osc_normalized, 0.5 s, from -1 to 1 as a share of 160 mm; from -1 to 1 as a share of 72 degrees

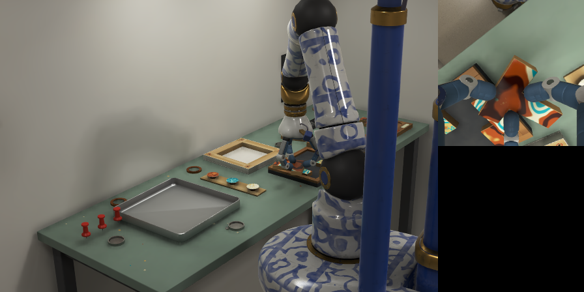R 331 -314 63, -3 2 -100, 96 29 -3, 33, tips 0 -26 133, 21 12 133, -20 12 133. Base. Camera -424 1227 804, 51 -78 -37, -84 -53 -3

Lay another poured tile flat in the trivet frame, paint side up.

[-0.154, -0.480, -0.138, 0.000, 0.009, -0.297, 0.74, 0.000, 0.000, 0.000, 0.000, 0.000, 0.000, 0.000, 0.000, 0.000, 0.000, 0.000, 0.000]
